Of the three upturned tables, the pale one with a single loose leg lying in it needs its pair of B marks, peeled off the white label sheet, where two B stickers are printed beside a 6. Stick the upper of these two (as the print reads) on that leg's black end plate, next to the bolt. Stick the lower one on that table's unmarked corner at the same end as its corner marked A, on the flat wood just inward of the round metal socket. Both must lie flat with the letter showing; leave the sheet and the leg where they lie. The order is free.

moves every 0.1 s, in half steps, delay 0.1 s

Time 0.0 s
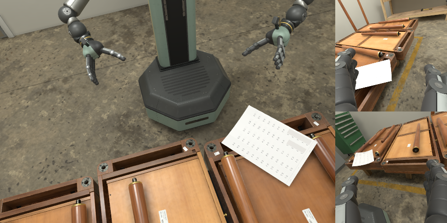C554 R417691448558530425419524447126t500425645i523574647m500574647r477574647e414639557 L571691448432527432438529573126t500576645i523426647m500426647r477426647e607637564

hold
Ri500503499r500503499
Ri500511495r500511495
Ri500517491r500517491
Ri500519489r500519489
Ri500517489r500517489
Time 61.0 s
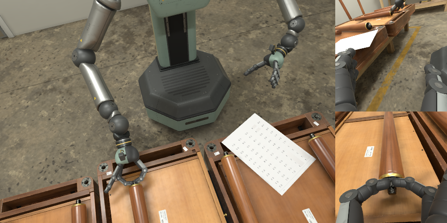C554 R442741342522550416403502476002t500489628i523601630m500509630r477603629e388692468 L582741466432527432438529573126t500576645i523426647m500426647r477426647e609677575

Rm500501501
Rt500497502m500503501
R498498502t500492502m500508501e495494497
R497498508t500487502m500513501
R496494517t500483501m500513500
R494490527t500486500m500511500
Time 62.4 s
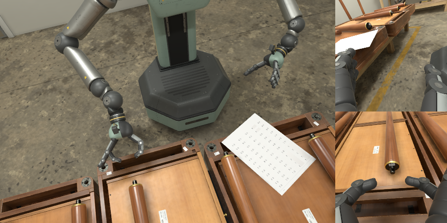C554 R438725362522550416403502476049t500465630i523601630m500532632r477603629e371678480 L582741466432527432438529573126t500576645i523426647m500426647r477426647e609677575

R499490506
hold
hold
hold
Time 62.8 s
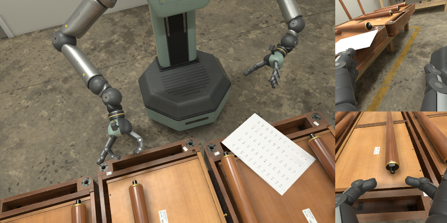C554 R438724362522550416403502476050t500465630i523601630m500532632r477603629e370677480 L582741466432527432438529573126t500576645i523426647m500426647r477426647e609677575

hold
hold
hold
hold
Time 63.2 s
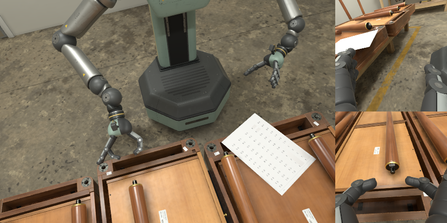C554 R438724362522550416403502476050t500465630i523601630m500532632r477603629e370677480 L582741466432527432438529573126t500576645i523426647m500426647r477426647e609677575

hold
hold
hold
hold
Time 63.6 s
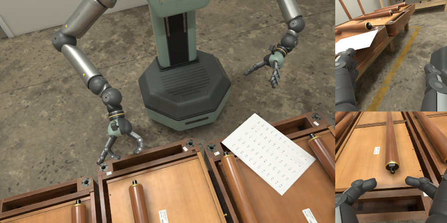C554 R438724362522550416403502476050t500465630i523601630m500532632r477603629e370677480 L582741466432527432438529573126t500576645i523426647m500426647r477426647e609677575

done
